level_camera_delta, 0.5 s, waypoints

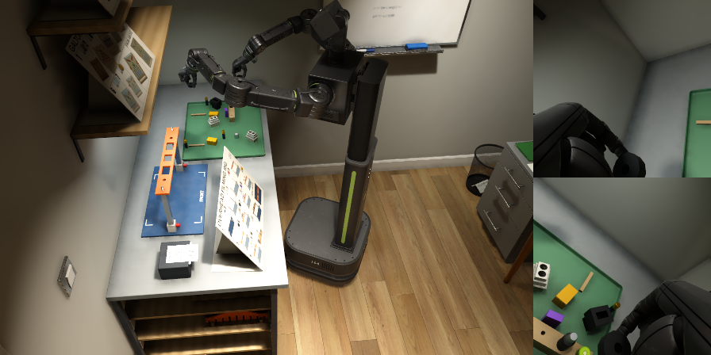R -158 1176 1977, 0 100 0, -100 0 7, 14, tips 13 20 104, 13 56 105, 5 38 53, -8 35 48, -18 36 43. L -363 1068 1736, 1 100 0, 77 0 -64, 14, tips 13 -21 104, 13 -58 105, 6 -38 53, -8 -36 47, -18 -35 43. Base. Camera 1386, -1 69 72, 100 2 0

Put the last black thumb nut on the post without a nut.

R501501503500500500486t501512497i502488497m500500500r500499501l501499501 L501500503500500500486t501490498i501510497m500500501r500500500l500500500 B498518519
